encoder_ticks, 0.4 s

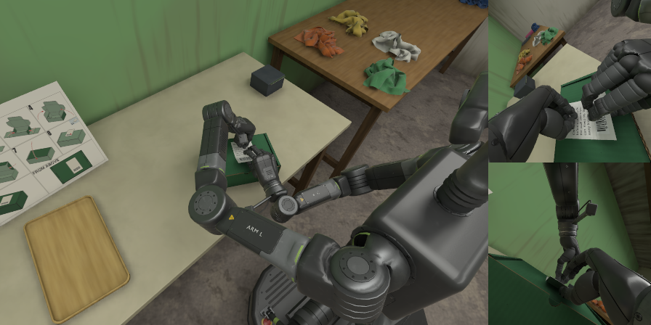R joints 35 1 -78 91 -67 -93 83, 490 43 888, 85 -22 -47, 46 -12 88, 22, tips 16 24 125, 23 62 125, 6 61 125, -10 40 66, -21 39 60. L joints 72 17 -66 63 94 -71 -54, 554 15 870, 1 -1 -100, 1 100 -1, 0, tips 13 -41 121, 22 -47 124, 3 -48 124, -12 -50 122, -28 -88 109. Torso joints 272. Base. Camera 76 492 1644, 42 -44 -79, -62 -77 10
2450,2064,1165,3080,1280,994,2997,22,16,24,125,23,62,125,6,61,125,-10,40,66,-21,39,60,2870,2246,1296,2769,3113,1236,1437,0,13,-41,121,22,-47,124,3,-48,124,-12,-50,122,-28,-88,109,272,0,0,2048

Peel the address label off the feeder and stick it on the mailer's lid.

2436,2052,1152,3098,1262,975,2978,6,15,30,124,23,62,125,6,61,125,-10,40,66,-21,39,60,2862,2245,1291,2763,3108,1238,1432,0,13,-41,121,23,-51,126,2,-52,126,-12,-51,122,-28,-87,110,272,0,0,2048
